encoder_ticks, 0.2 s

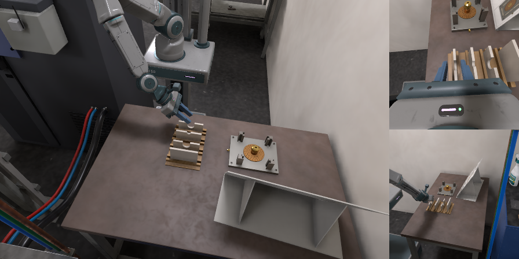R joints 36 49 45 125 39 23 51, 457 177 914, -2 73 -68, 100 2 -1, 32. Torso joints 561. Base. Camera 1125 284 1624, -65 -7 -76, -17 98 5
2455,2603,2565,3474,2494,2313,2626,32,561,0,0,2048

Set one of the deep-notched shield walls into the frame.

2454,2636,2557,3467,2492,2293,2609,32,561,0,0,2048
